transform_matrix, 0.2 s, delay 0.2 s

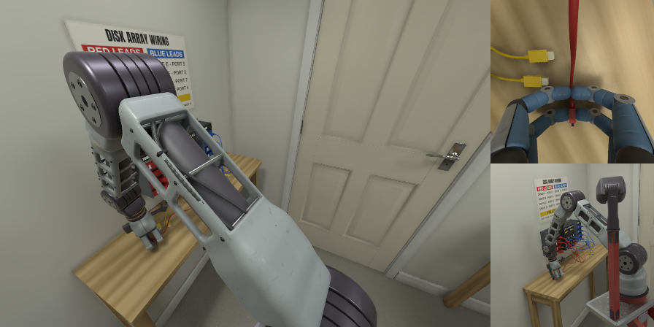R 820 120 823, 0 -12 -99, -100 1 0, 0, tips 19 -9 128, 18 6 127, -18 10 130, -18 -10 129. Base. Camera 277 132 1414, 65 -56 -51, -65 -76 0
matrix: -0.005 -1.000 -0.004 0.820 -0.992 0.006 -0.122 0.120 0.122 0.003 -0.992 0.823; gripper: 0.000; thumb: 0.019 -0.009 0.128; index: 0.018 0.006 0.127; middle: -0.018 0.010 0.130; ring: -0.018 -0.010 0.129
base: 0.000 0.000 0.000

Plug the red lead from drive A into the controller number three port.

matrix: -0.009 -0.999 -0.042 0.811 -0.992 0.015 -0.125 0.121 0.126 0.041 -0.991 0.827; thumb: 0.019 0.000 0.124; index: 0.018 -0.006 0.121; middle: -0.018 -0.007 0.120; ring: -0.018 0.007 0.120
